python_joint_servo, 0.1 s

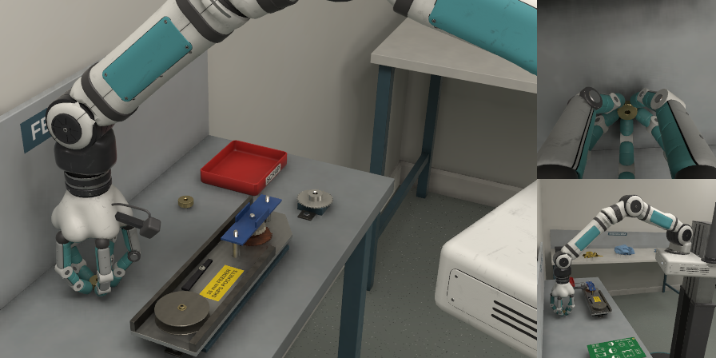R joints -26 62 71 0 47 -25, 647 292 15, 0 0 -100, 63 78 0, 21, tips 0 -17 146, 18 -3 147, 11 16 147, -11 15 147, -17 -5 147. Torso joints 816. Base. Camera -178 808 725, 60 -62 -50, -71 -70 2
arm.servo_j([-0.461, 1.081, 1.237, -0.002, 0.821, -0.428])
arm.gripper.move(0.021)
arm.move_thumb(0.000, -0.017, 0.146)
arm.move_index(0.018, -0.003, 0.147)
arm.move_middle(0.011, 0.016, 0.147)
arm.move_ring(-0.011, 0.015, 0.147)
arm.move_little(-0.017, -0.005, 0.147)
torso.move(0.816)
base.move(0.000, 0.000, 0.000)

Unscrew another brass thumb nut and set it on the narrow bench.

arm.gripper.move(0.022)
arm.move_thumb(0.000, -0.018, 0.146)
arm.move_index(0.019, -0.003, 0.146)
arm.move_middle(0.010, 0.017, 0.147)
arm.move_ring(-0.012, 0.015, 0.147)
